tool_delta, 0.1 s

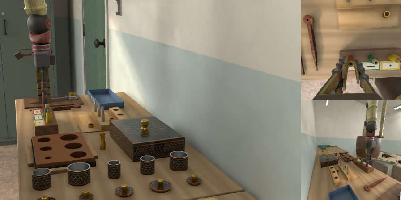R -394 356 1422, 1 100 0, 33 0 -95, 17. Camera 449, 0 25 97, 100 -1 0

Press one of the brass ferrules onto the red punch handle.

R496503517500499500483
